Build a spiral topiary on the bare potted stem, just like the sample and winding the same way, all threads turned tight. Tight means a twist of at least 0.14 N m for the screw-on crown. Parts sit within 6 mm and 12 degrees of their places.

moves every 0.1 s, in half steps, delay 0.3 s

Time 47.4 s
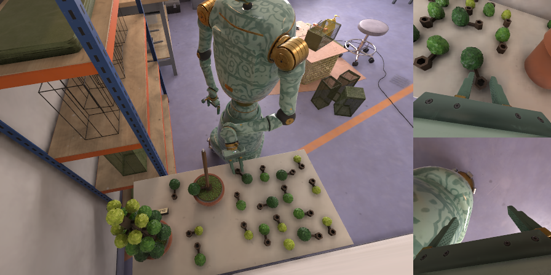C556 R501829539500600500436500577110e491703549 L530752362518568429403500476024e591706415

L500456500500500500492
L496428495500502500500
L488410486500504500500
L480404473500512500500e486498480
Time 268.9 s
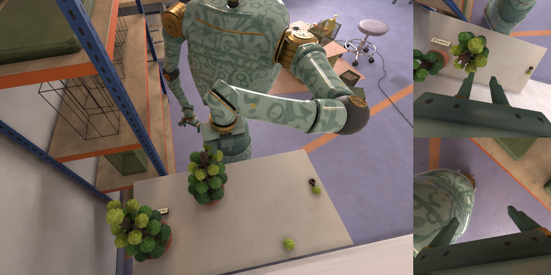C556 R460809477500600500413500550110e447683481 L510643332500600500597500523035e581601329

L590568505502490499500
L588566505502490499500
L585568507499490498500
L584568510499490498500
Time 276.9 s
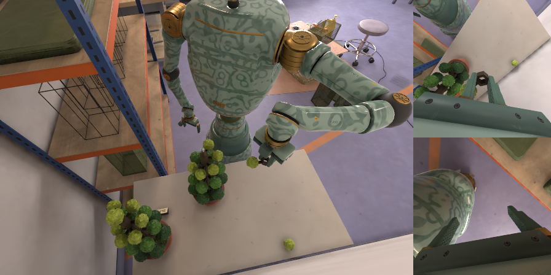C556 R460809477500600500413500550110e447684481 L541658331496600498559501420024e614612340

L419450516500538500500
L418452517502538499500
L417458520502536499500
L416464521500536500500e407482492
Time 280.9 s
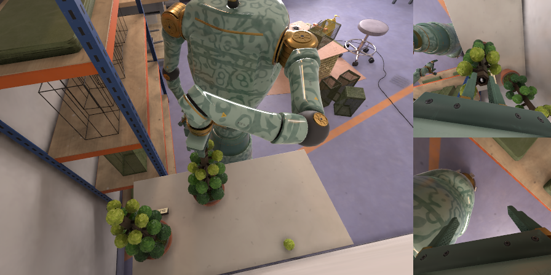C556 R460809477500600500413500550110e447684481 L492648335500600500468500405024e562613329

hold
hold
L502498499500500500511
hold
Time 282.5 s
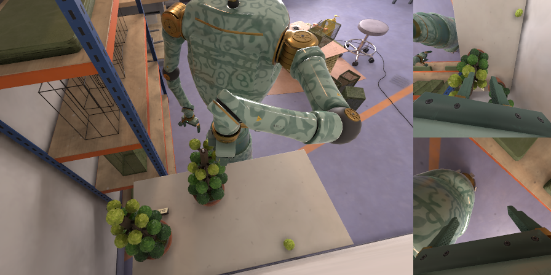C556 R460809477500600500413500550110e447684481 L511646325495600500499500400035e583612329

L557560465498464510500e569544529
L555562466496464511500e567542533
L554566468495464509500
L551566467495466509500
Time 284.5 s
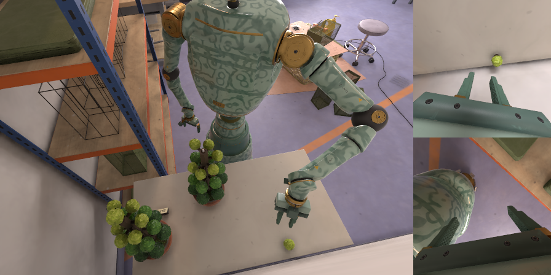C556 R460809477500600500413500550110e446684481 L567722291490589456597500477035e624639354

L524550482497476500500
L509528489
hold
L500498500500498500500
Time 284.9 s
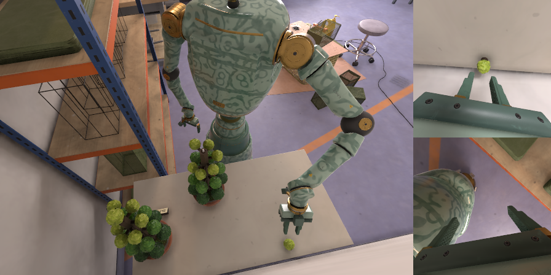C556 R460809477500600500413500550110e446684481 L575734286498587450600500497035e620646356

hold
hold
hold
hold
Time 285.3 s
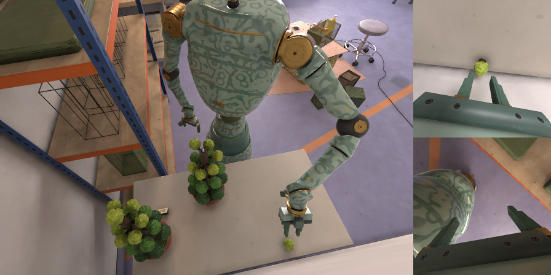C556 R460809477500600500413500550110e446684481 L575736285501587450600500501035e618649356

hold
L497498500
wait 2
L500500500
hold
L501512489500500500523
L500532469
L498550460500502500500
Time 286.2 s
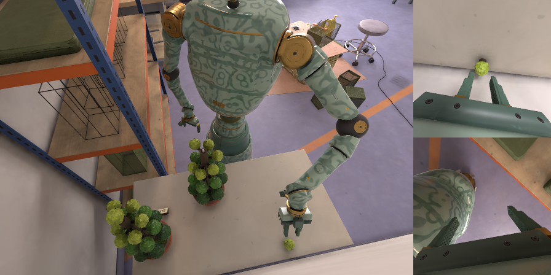C556 R460809477500600500413500550110e446684481 L575736285501587450600500501035e618649355

L499556462
L501552473
L500540487
L500524494
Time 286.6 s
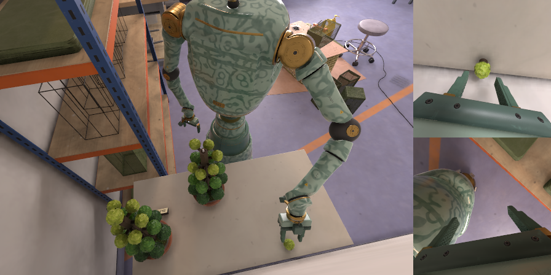C556 R460809477500600500413500550110e446684481 L575743279500587450600500501058e611654354

L502510499
hold
hold
hold
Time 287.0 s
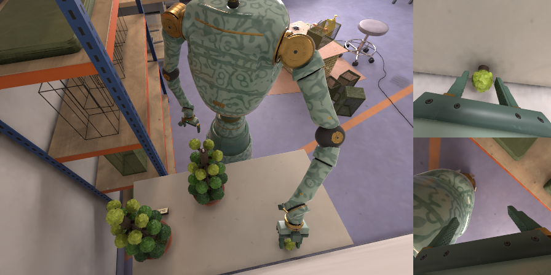C556 R460809477500600500413500550110e446684481 L575751275500587450600500500058e602659353

L500498500500500500496
hold
L500500500500500500496
hold
L500500500500500500496
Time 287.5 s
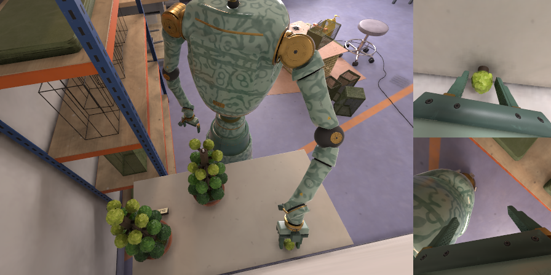C556 R460809477500600500413500550110e446684481 L575752275500587450600500500054e602659353

L500498500
L500498500500500500496
hold
L500500500500500500496
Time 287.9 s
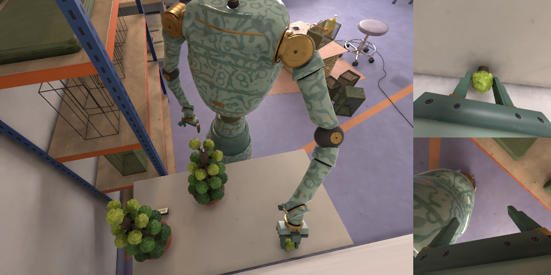C556 R460809477500600500413500550110e446684481 L575752275500587450600500500046e602659353

hold
L498482501500500500496
L500452500
L494424508500504500500e554454496
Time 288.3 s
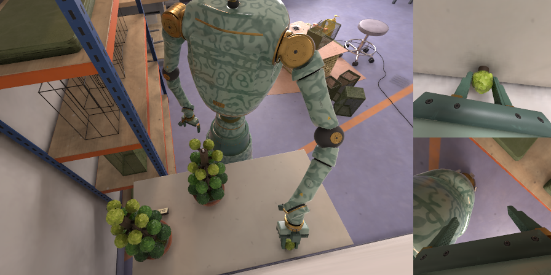C556 R460809477500600500413500550110e446684481 L575752275500587450600500500042e602659353

L478406521500510500500
L463400531500518500500
L453402534498522501500
L447402534498524501500
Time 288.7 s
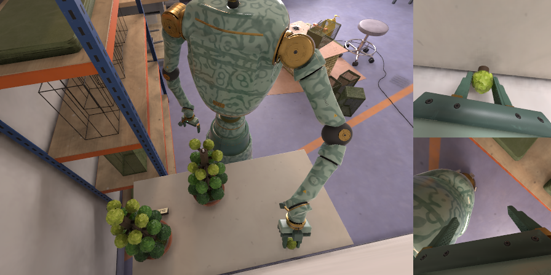C556 R460809477500600500413500550110e447684481 L574740276499586450600500498042e612651352

L445402534498524501500
L443404532498524501500
L442404530498524501500
L441404529498526501500
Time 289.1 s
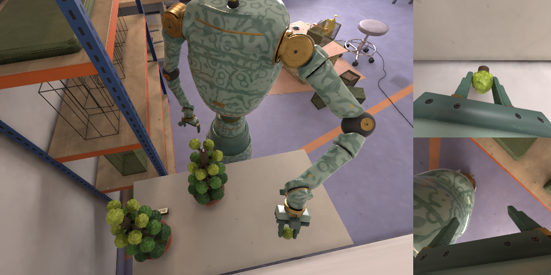C556 R460809477500600500413500550110e447684481 L564719284491586449598500482042e621640353

L438404526498526501500
L435404526498524501500
L435404526498524501500
L434408527500524500500
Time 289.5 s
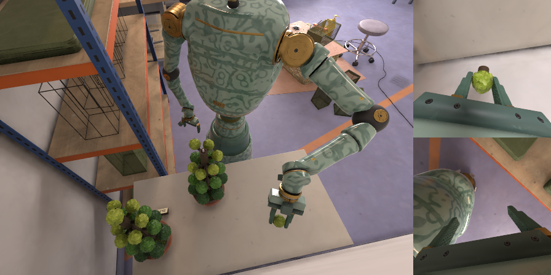C556 R460809477500600500413500550110e447684481 L552698291481585451594500465042e624633351

L432410528500524500500
L434412530500524500500e467486470
L432414531502524499500
L430416535502524499500
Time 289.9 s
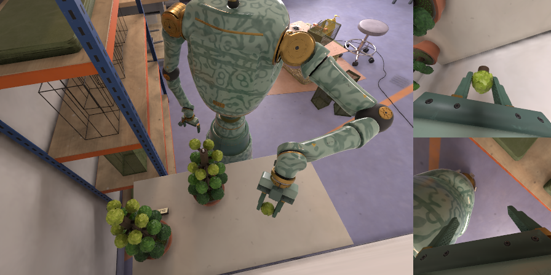C556 R460809477500600500413500550110e447684481 L538678297473584454586500449042e620631347

L427418538502524499500
L427422541502524499500
L426426546503524497500
L424430553504524499500
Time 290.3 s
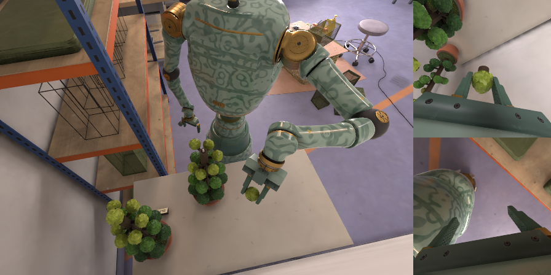C556 R460809477500600500413500550110e447683481 L523659304466585460575499434042e610628340

L424436559503524500500
L426444565503524500500
L429454570503522500500
L439466567501516502500
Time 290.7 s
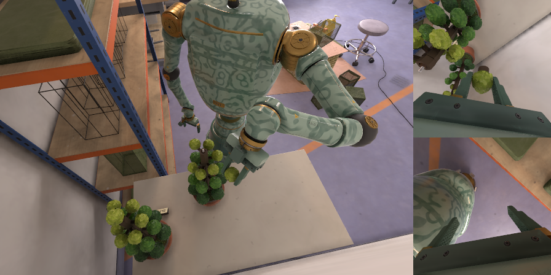C556 R460809477500600500413500550110e447683481 L507644315461586468562500422042e594622332

L453476556500508500500
L471488537
L489496517
hold
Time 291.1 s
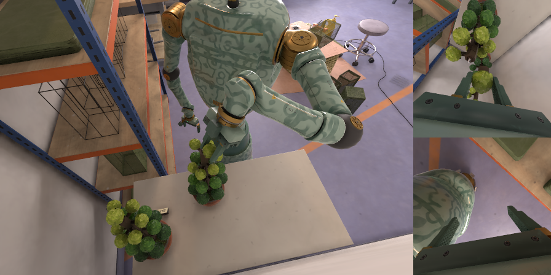C556 R460809477500600500413500550110e447683481 L493635329457587474551500414042e580616328

L502498499
hold
L498504501
L498514504
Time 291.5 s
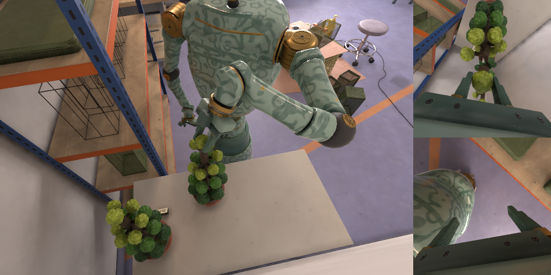C556 R460809477500600500413500550110e447683481 L491634333457587475551500414042e578615328

L498520504
L500518503
L500514503
L501510502
